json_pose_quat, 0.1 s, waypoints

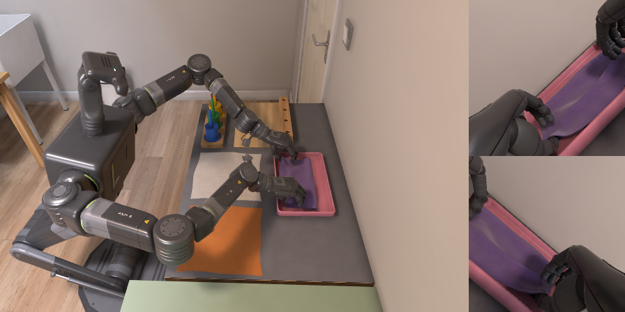R 697 25 27, 34 8 -94, 91 21 35, 21, tips 15 29 124, 21 65 125, 4 65 125, -13 65 121, -27 67 109. L 677 219 27, 34 -5 -94, -93 14 -34, 22, tips 15 -28 125, 23 -65 125, 6 -66 126, -10 -40 66, -22 -39 58. Base. Camera 633 -726 891, -12 73 -67, 99 14 -4
{"right": {"position": [0.697, 0.025, 0.027], "rotation": [0.109, 0.611, 0.771, 0.138], "gripper": 0.021, "thumb": [0.015, 0.029, 0.124], "index": [0.021, 0.065, 0.125], "middle": [0.004, 0.065, 0.125], "ring": [-0.013, 0.065, 0.121], "little": [-0.027, 0.067, 0.109]}, "left": {"position": [0.677, 0.219, 0.027], "rotation": [0.115, -0.642, 0.747, -0.129], "gripper": 0.022, "thumb": [0.015, -0.028, 0.125], "index": [0.023, -0.065, 0.125], "middle": [0.006, -0.066, 0.126], "ring": [-0.010, -0.040, 0.066], "little": [-0.022, -0.039, 0.058]}, "base": [0.000, 0.000, 0.000]}

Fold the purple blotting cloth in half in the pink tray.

{"right": {"position": [0.694, 0.025, 0.033], "rotation": [0.111, 0.611, 0.771, 0.139], "gripper": 0.030, "thumb": [0.015, 0.023, 0.124], "index": [0.021, 0.069, 0.125], "middle": [0.004, 0.070, 0.125], "ring": [-0.013, 0.070, 0.121], "little": [-0.027, 0.072, 0.109]}, "left": {"position": [0.674, 0.218, 0.034], "rotation": [0.116, -0.643, 0.746, -0.130], "gripper": 0.028, "thumb": [0.015, -0.025, 0.124], "index": [0.023, -0.069, 0.125], "middle": [0.006, -0.069, 0.125], "little": [-0.022, -0.039, 0.059]}}
